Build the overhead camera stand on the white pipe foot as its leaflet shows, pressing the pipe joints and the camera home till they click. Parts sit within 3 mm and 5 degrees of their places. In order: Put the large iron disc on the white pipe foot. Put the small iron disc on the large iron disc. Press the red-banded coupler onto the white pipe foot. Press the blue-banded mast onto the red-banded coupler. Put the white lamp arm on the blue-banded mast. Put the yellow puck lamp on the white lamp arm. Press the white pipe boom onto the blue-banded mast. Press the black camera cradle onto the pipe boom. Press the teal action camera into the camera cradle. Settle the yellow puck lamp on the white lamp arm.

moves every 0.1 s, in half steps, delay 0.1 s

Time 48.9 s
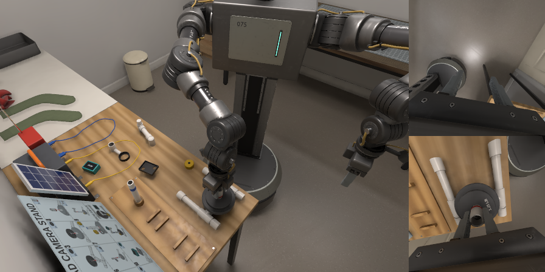C547 R508686356501600499567500574027e481595407 L608663355500600500441500419060e658570382

hold
hold
hold
R500492500500500500515
hold
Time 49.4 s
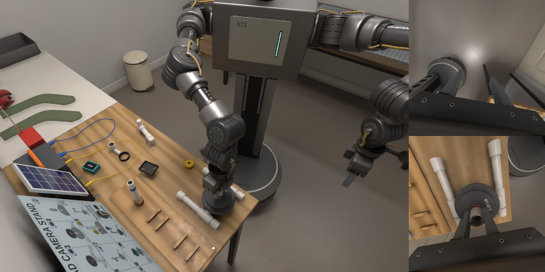C547 R508686356501600499567500574027e480595407 L608663355500600500441500419060e658570382

hold
hold
R500500502502500500500
hold
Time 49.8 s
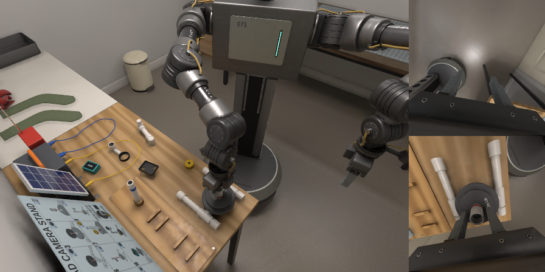C547 R508685356501600500567500574042e481594407 L608663355500600500441500419060e658570382

hold
hold
hold
R500490502
R500478502
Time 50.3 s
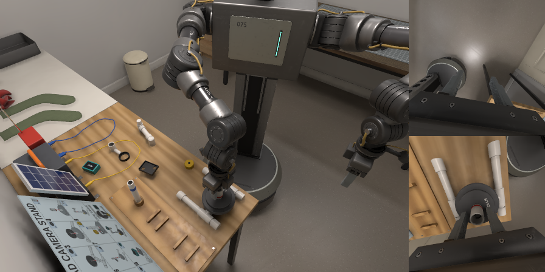C547 R508685356500600500567500574042e481594407 L608663355500600500441500419060e658570382

R496458499e490464500
R492444500500500500503e489454504
R477432502
R459432502
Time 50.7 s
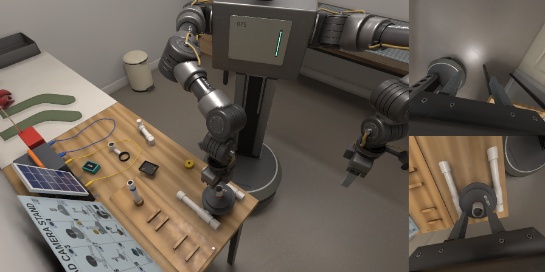C547 R506674356500600500567500574045e478586408 L608663355500600500441500419060e658570382

R433440501
R412454501500498500500
R390472501
R378484501500496500500
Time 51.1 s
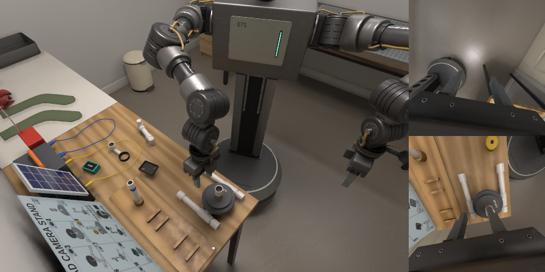C547 R489664356500600499566500575045e466578411 L608663355500600500441500419060e658570382

R369492501
R369494501e441490523
R367494503500498500500
R369494503500496500500
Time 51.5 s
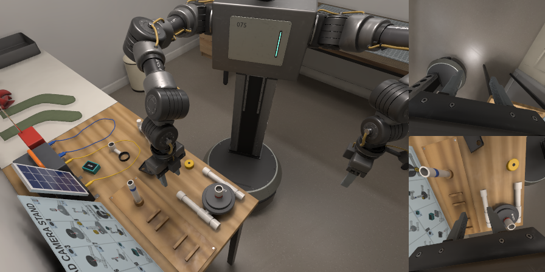C547 R462663356501600500565500576045e453577416 L608663355500600500441500419060e658570382

R380498501
R390504501
R414508502500498502500
R435510502
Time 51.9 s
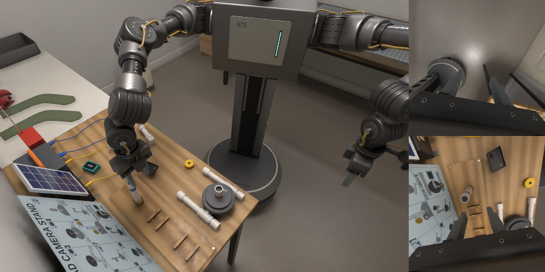C547 R440663356501600500563500577045e447579418 L608663355500600500441500419060e658570382

R459510500
R478510500
hold
R498502500500500500500
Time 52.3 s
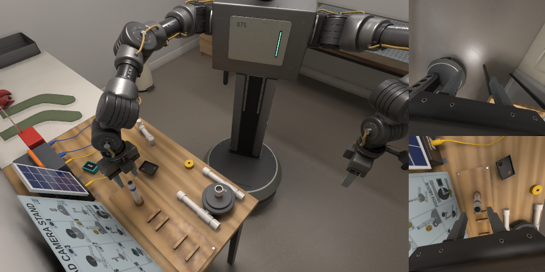C547 R434665356501600499563500578045e447582417 L608663355500600500441500419060e658570382

hold
hold
hold
R500506500
R502514502
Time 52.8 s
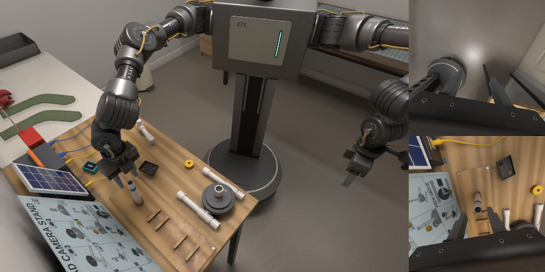C547 R434666356501600499563500578045e447582417 L608663355500600500441500419060e658570382

R502528502502500500500
R502540502
R502550500
R500554500
